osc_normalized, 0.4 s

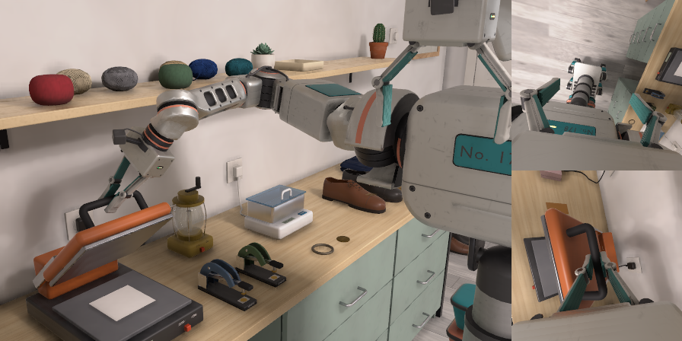R 410 -742 313, 35 -52 -78, -1 -83 55, 17. L 336 -63 551, 0 0 -100, 0 -100 0, 144. Camera 980 161 697, -73 -61 -29, -64 77 0

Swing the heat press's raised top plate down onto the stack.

[0.005, 0.250, -0.333, 0.160, -0.001, 0.004, 1.00, 0.000, 0.000, 0.000, 0.000, 0.000, 0.000, -1.00]
